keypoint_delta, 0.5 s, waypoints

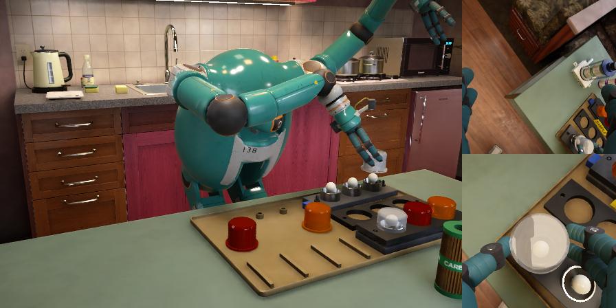R 377 305 1070, 59 79 -18, -29 0 -96, 51, tips 0 -34 145, 12 34 147, -12 34 147. L 657 -13 1352, 47 78 -42, -25 -34 -91, 126, tips 0 75 145, 12 -74 147, -12 -74 147. Base. Camera 418, 0 27 96, 100 -1 0

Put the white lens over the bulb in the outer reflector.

R499540500496499487505499515t500512497i500490498m500491498 B500500500
